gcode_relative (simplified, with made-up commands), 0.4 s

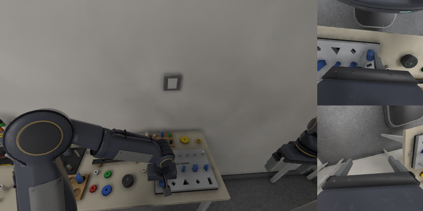R 268 -527 152, 0 0 -100, 19 98 0, 110. L 305 -45 51, 0 0 -100, 2 100 0, 21. Base. Camera 58 -10 659, 79 -7 -60, -9 -100 0

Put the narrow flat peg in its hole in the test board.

T2 G91 G1 X-0.3 Y0.5 Z0.0 A0.0 B0.0 C0.0 S30.9
